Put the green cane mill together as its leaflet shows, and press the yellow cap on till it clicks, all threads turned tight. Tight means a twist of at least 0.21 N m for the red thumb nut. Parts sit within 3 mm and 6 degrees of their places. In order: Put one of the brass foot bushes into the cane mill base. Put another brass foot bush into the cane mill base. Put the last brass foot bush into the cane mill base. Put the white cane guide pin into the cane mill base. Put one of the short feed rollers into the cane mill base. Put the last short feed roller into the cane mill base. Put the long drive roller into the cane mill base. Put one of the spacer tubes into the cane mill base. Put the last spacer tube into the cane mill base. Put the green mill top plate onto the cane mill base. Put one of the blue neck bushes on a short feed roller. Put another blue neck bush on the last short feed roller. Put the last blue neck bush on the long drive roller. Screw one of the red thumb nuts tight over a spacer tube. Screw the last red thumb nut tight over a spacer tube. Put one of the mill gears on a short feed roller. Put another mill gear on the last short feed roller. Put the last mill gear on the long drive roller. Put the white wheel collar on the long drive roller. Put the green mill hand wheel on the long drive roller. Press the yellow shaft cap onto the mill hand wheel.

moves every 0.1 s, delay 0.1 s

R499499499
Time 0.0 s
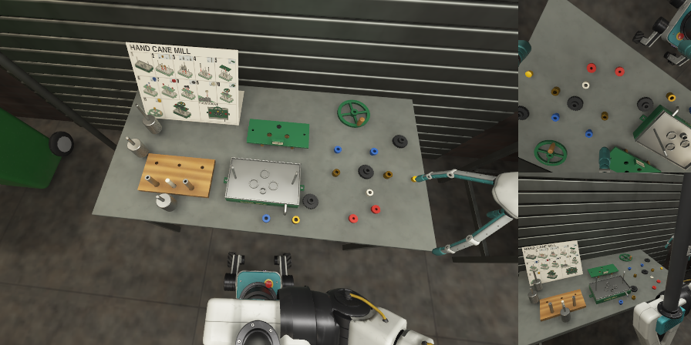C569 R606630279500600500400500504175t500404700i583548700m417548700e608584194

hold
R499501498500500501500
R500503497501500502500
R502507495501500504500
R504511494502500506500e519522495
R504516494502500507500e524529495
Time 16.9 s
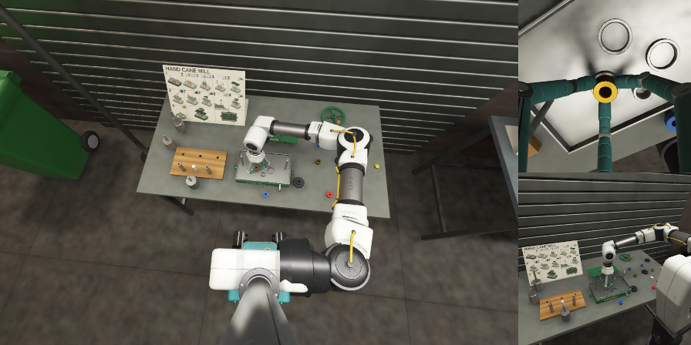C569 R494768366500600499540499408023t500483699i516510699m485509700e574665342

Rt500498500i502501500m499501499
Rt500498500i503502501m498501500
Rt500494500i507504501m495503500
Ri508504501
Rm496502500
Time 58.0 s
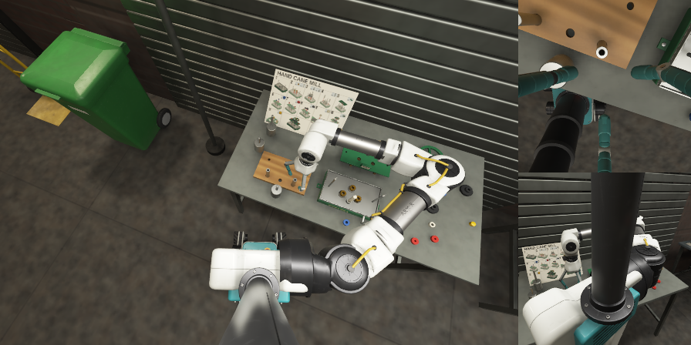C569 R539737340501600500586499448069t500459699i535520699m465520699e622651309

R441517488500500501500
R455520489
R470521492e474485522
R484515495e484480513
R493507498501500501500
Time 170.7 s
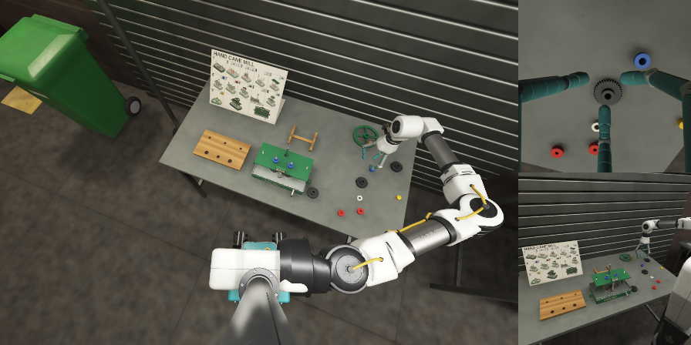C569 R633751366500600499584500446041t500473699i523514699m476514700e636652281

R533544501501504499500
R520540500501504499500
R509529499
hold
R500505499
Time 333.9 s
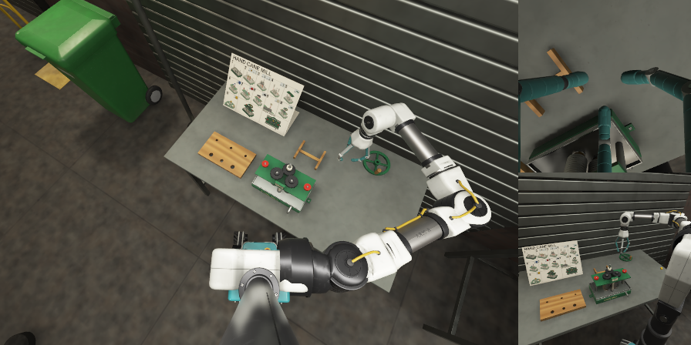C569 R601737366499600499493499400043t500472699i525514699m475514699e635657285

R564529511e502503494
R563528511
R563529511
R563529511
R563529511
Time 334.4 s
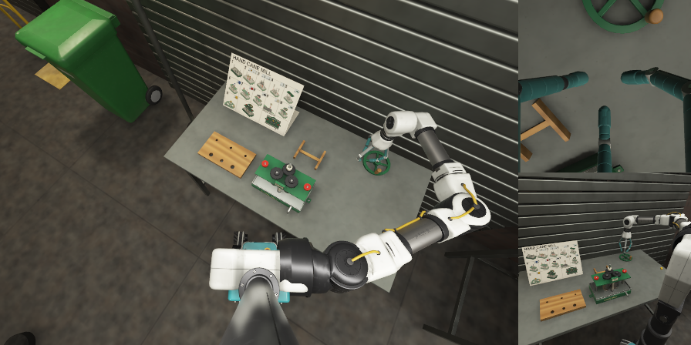C569 R627750371499600499494499400043t500472699i525514699m475514699e635658283

R562529510
R558530510
R548530508
R534529506
R519522503
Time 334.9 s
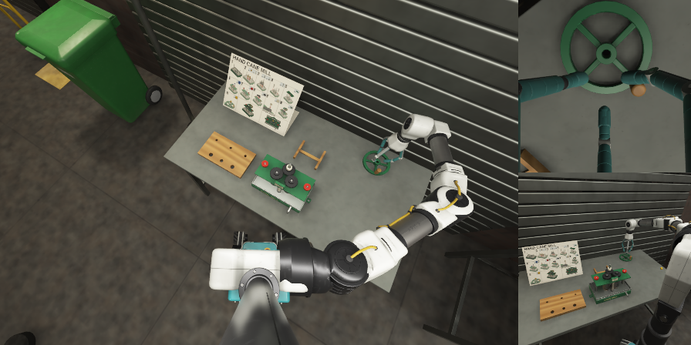C569 R651763375499600499494499400043t500472699i525514699m475514699e632664290

R508512500
R502504499
hold
hold
hold
hold
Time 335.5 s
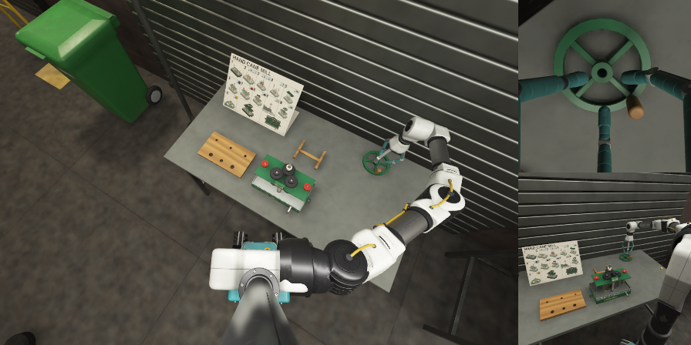C569 R655768376500600500494500400043t500472699i525514699m475514699e630667293

hold
R498497499
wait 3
R499506500
R501514503
R501523503
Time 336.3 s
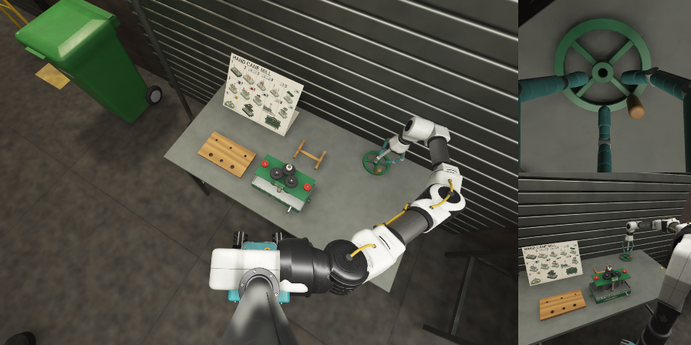C569 R655768376500600500494500400043t500472699i525514699m475514699e629667293

R501526503
R500524501
R499518500500501500500
R499511498
hold
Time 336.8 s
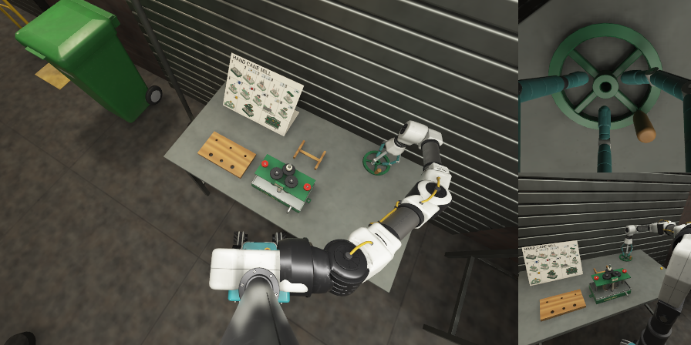C569 R656778377500600500494500400043t500472699i525514699m475514699e625673298

hold
Rt500502500i498499500m502499500
Rt500504500i496498500m504498500
Ri496498500m504498500
Rt500504500i496498500m504498500
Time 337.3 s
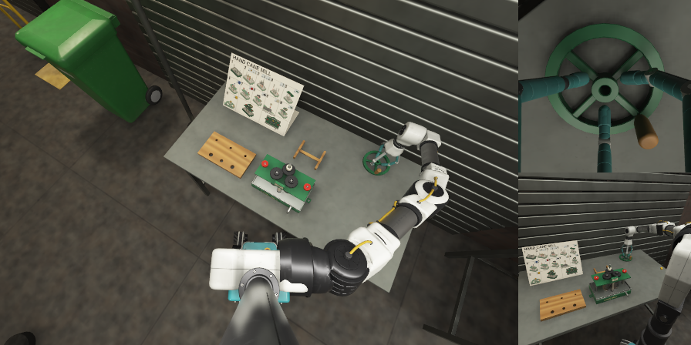C569 R656779377500600500493500400040t500474699i523513699m477513699e625674298

Rt500504500i496498500m504498500
Rt500504500i496498500m504498500
Rt500504500i496498500m504498500
Rt500504500i496498500m499500500
R498498499t500501500i497498499m503498499
Rt500507498i489493496m512493496
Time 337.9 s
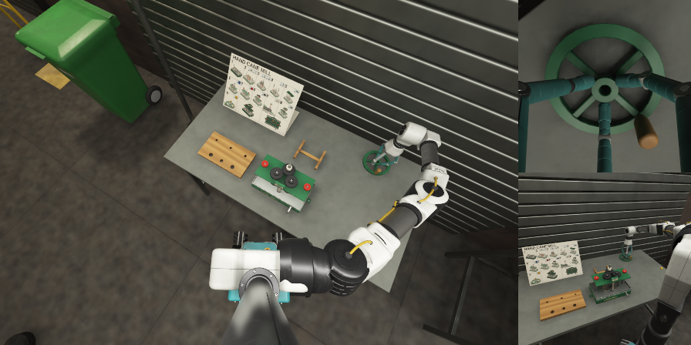C569 R656779377500600500493500400026t500481699i517510699m482510699e625674298

Rt500511496i485491494m517491494
hold
Rm515492495
Rt500509497
Rm515493495
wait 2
R498488498501498500500
R496477498501496500500
R491462497501492500500t500510497i484490494m516492495
R483450495500489500500t500512496i481489492m518491493
R472445492500486500500t500514496i479488492m520490493
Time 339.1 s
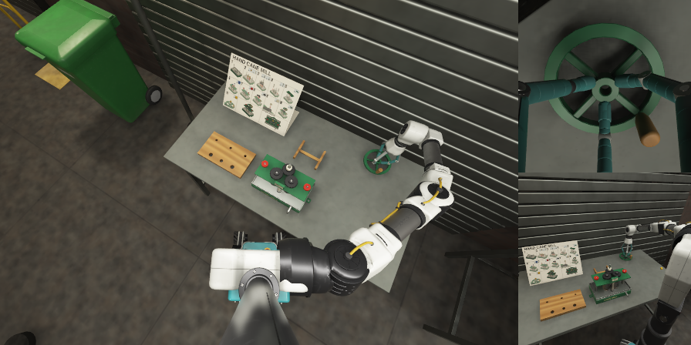C569 R655774377500600500497500400025t500482698i517510699m483510699e627671295

R462444489500484500500i478488491m520490492
R452449487500483500500
R446454486499482501500
R442460485499482501500
R440463485499482501500e506486488
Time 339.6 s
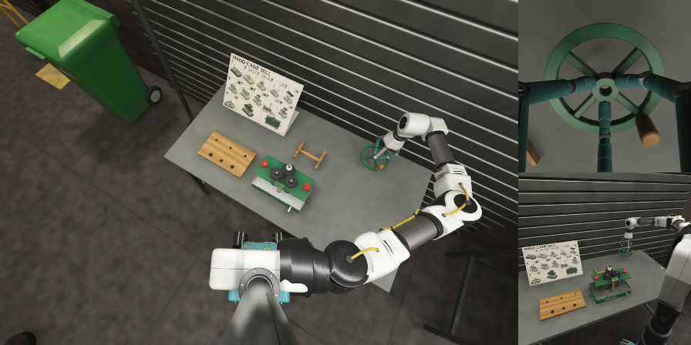C569 R640754374500600501519501402025t500482698i517510699m483510699e634661285

R438466484499483500500
R437468483499483500500
R436470483499483501500
R436471484500483501500
R436471484500482501500
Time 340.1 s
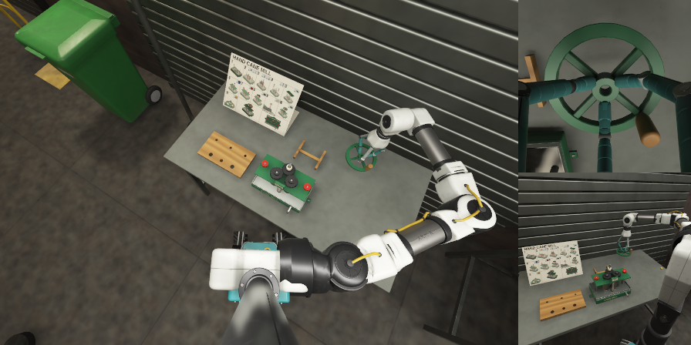C569 R615740368500600501543500409025t500482698i517510699m483510699e636656281

R436471484500482500500
R437470484499482500500
R437471483499483500500
R437471484499483501500
R436471484500483501500e490493522
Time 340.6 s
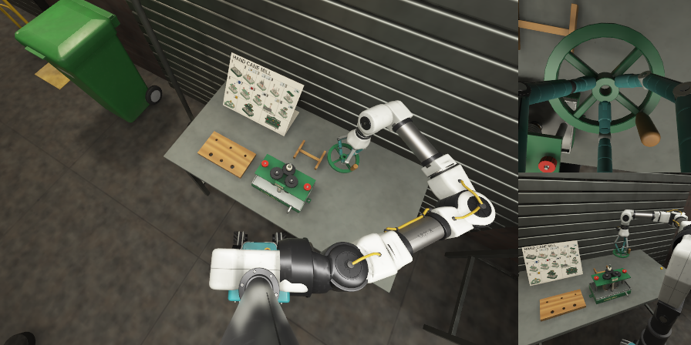C569 R590729362500600501564500423025t500482698i517510699m483510699e635654285

R436471483499482501500e489492524
R436471483500482500500e486490528
R436471483500482500500
R436471484500483500500
R436472484499483500500
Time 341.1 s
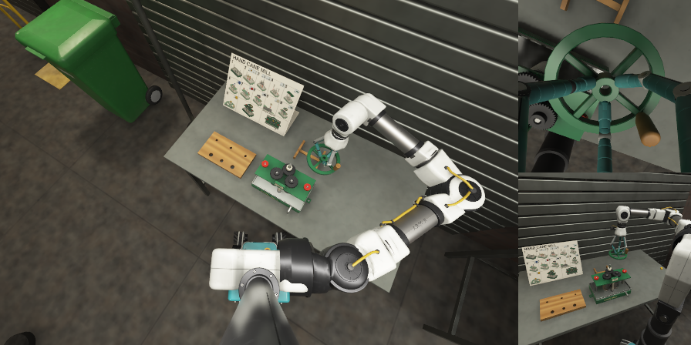C569 R564719357500600501581501441025t500482698i517510699m484510699e630651297

R436475484499483500500
R438485484499483500500
R443496485500484500500t500513496i477488491m521491492
R458508488500487501500
R473516492500490501500
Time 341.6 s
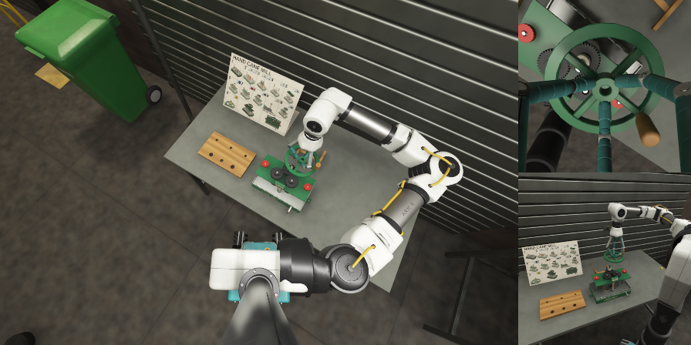C569 R539711351500600500593500462025t500482698i517510699m484510699e618649313

R488514495500494501500i478489491m521490492
R495508497
hold
hold
hold
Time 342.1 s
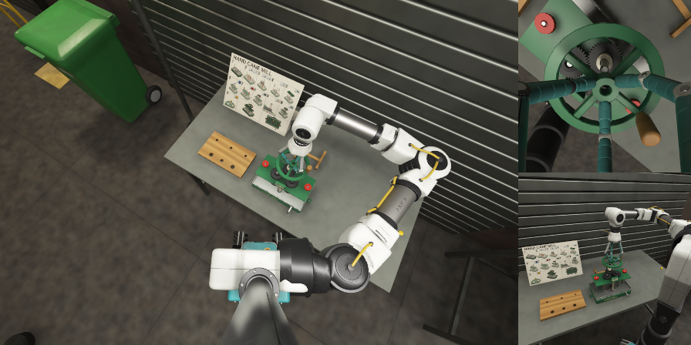C569 R533716349499600500596501471025t500482698i517510699m484510699e615651317

hold
hold
R499499499
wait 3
R499499499500500499500
R498500500
R498501502
R497501504
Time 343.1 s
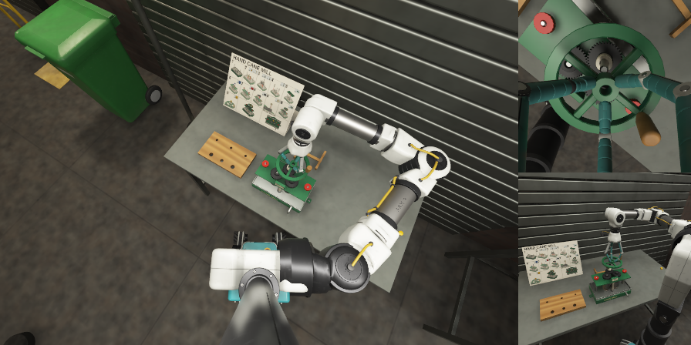C569 R533717349499600500596501471025t500482698i517510699m484510699e615652317

R497502504
R496502504500500499500
R496502504
R497502503
R497503503
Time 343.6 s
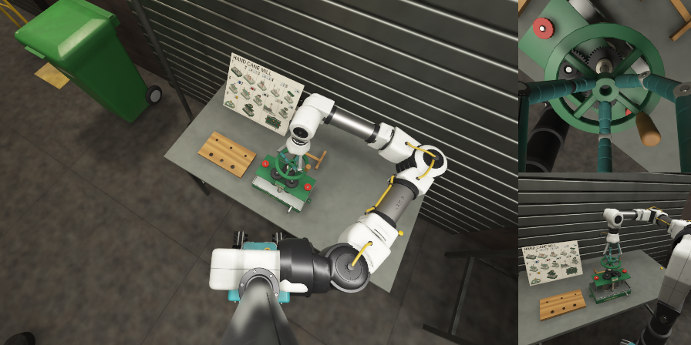C569 R532718351500600500596500471025t500482698i517510699m484510699e614652318

R498504501e502499498
R498505500
R498505499500500499500t500512496i477489490m521491492
R498505499
R498505499
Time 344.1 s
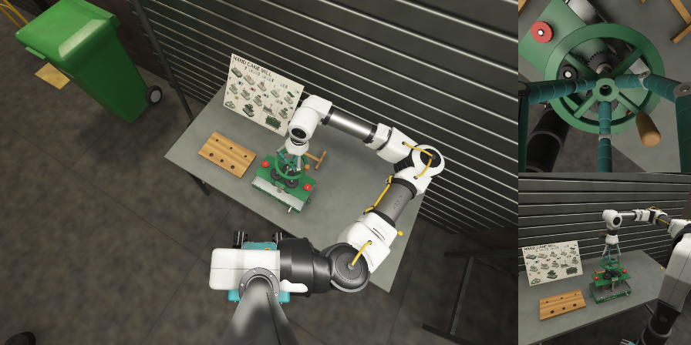C569 R532722352500600500596500471025t500482698i517510699m484510699e613654319

R499505499
R499505499
R499505499
R499505499
R499505499
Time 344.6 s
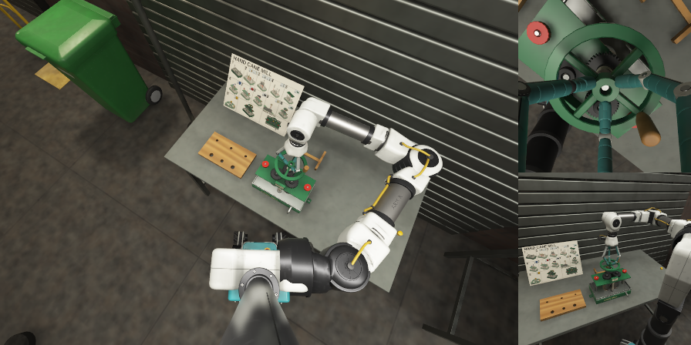C569 R532725352501600500596499471025t500483698i517510699m484510699e613655319

R499504499
R499504499
R499505499
R498505499
R499505498
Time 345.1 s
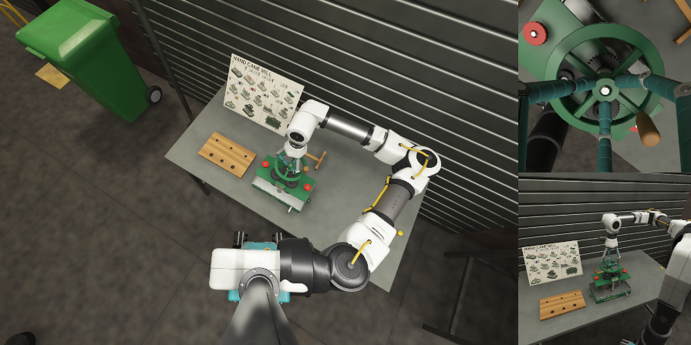C569 R532727352501600499596499471025t500482698i517510699m484510699e613656319

R499504498
R499503498
hold
hold
hold
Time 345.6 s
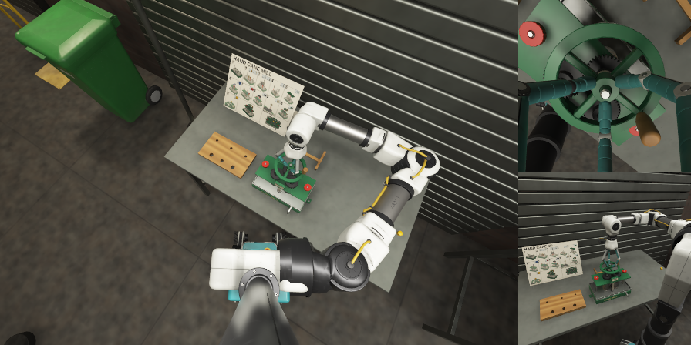C569 R532730352501600500596499471025t500482698i517510699m484510699e613657319

R499499499t500509498i482492494m516493495
Rt500503499i494497498m506498498
Rt500499500i501500500m499500500
Rt500499500i501501500m499501500
Rt500498500i501501500m499501500
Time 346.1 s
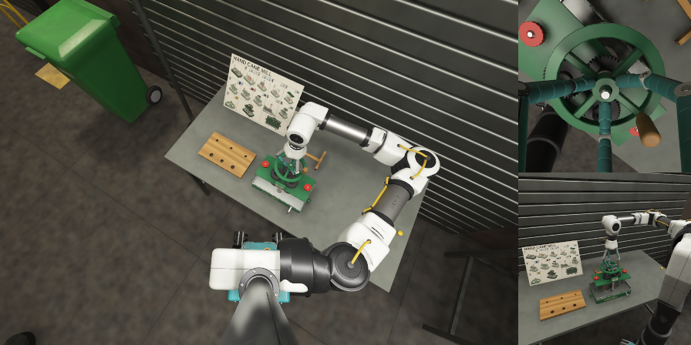C569 R532730352501600500596499471028t500481698i518511699m482511699e613657319

Rt500498500i501501500m498501500
Rt500494500i505503500m495503500
Rt500494500
Rt500495501m496502500
hold
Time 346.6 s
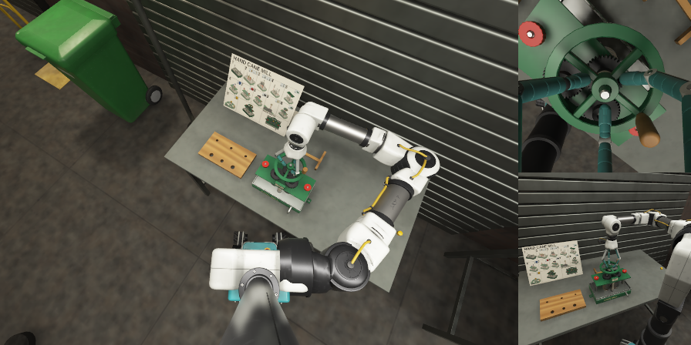C569 R532730352501600499596499471040t500474699i523514699m477514699e613657319

R498497499t500501501i498498500m502498500
R499489499t500501500
R500478498500501500500t500507498i491494497m510494497
R506463496500503500500t500514496i483490495m517490495
R515454493500505500500t500501501i500500501m500500501
R531455488500507500500t500496502
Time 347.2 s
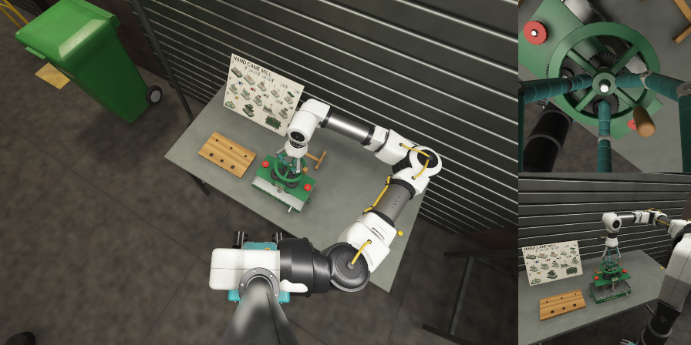C569 R533724352501600499595499470022t500481697i515508697m486508697e614655319

R546464483500508500500
R558478478500508500500
R564491476500508500500
R565502475500508499500
R565510475500508499500
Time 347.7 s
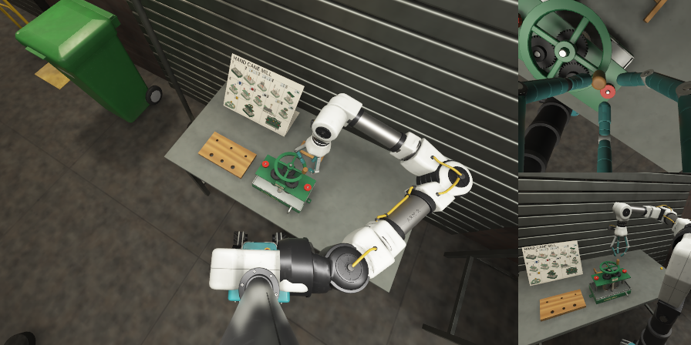C569 R551711346500600500592500460033t500477699i520511700m480511700e627650302

R564515475500508499500
R563518475499508499500
R562519473499508500500
R561520473500508500500
R561521472500508500500
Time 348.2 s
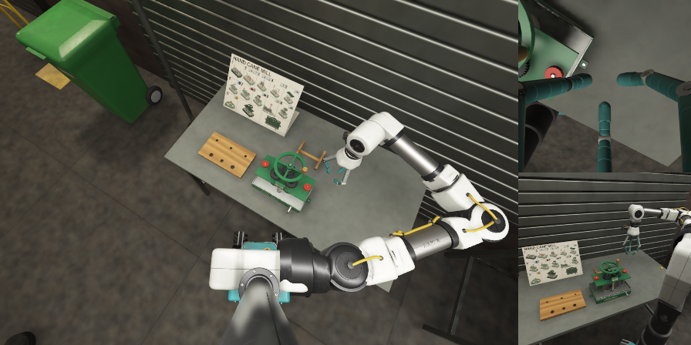C569 R577718336500600499587499450033t500477699i520511700m480511700e639652274

R561521471500508499500e507498427
R560521470500508499500e504498430
R560521469500508499500e500498433
R559521468500508500500e496497435
R558522467500508500500
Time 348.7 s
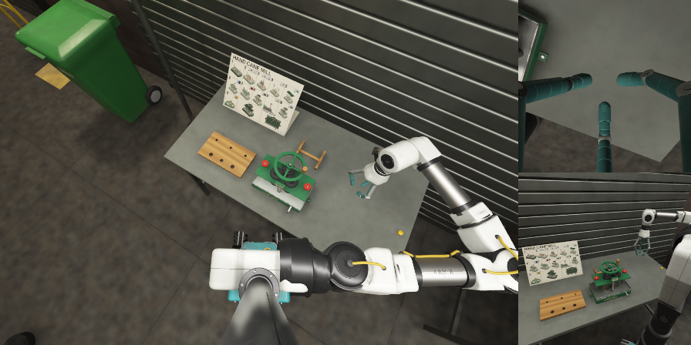C569 R602726324500600499580499440033t500477699i520511700m480511700e641650245

R558523466500508500500
R558523465500508499500
R557522465500508499500e489495456
R557522464501508499500e488496461
R556523464501508499500e488498464
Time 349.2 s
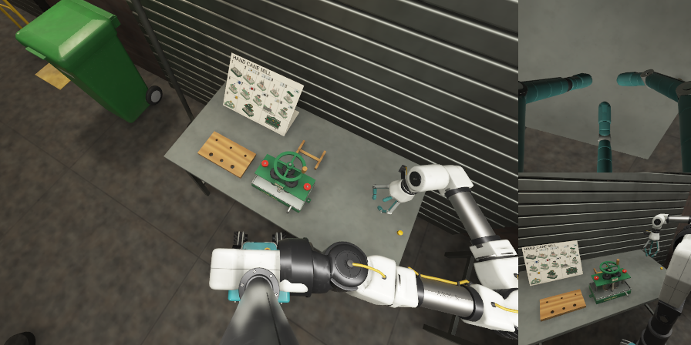C569 R626736311500600499573499432033t500477699i520511700m480511700e637648224

R556525464500508500500e490498472
R554528464500508500500e491500477
R553531466500508500500e494501485
R550537467500508499500e496503490
R546541470500507499500e499504497
